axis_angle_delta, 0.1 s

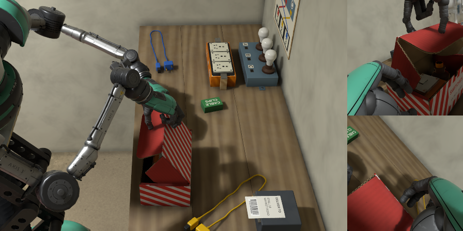R 513 14 205, -3 -1 -100, 97 24 -3, 51, tips 15 14 124, 24 80 125, 6 80 125, -10 41 66, -21 39 59. L 486 149 110, 0 -62 -78, -76 51 -41, 24, tips 15 -27 124, 23 -66 126, 6 -67 125, -10 -40 66, -21 -39 60. Base. Camera 520 -1039 1155, 2 75 -66, 100 -3 0

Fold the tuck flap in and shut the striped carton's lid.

right position: 0.1 0.0 -0.1; rotation: 0.21 -0.97 -0.11 0.5; gripper: 4.8; thumb: -0.1 0.4 0.1; index: 0.0 0.0 0.0; middle: 0.0 0.0 0.0; ring: 0.0 0.0 0.0; little: 0.0 0.0 0.0
left position: -0.9 -1.0 -0.3; rotation: -0.03 -0.61 -0.79 5.7; gripper: 2.5; thumb: 0.0 0.1 0.0; index: 0.0 0.0 0.0; ring: 0.0 0.0 0.0; little: 0.0 0.0 0.0
base: 0.0 0.0 0.0
